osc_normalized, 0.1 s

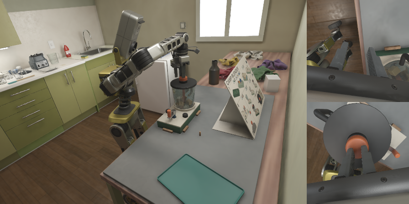R 426 -12 1220, 0 0 -100, 48 -88 0, 15. L 351 204 1128, -1 0 -100, 80 -60 0, 39. Base. Camera 620 -995 1589, -34 82 -47, 94 32 -12

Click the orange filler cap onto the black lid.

[-0.042, -0.083, 0.048, 0.000, 0.000, 0.000, 0.27, 0.000, 0.000, 0.000, 0.000, 0.000, 0.000, 0.29, 0.000, 0.000, 0.000]
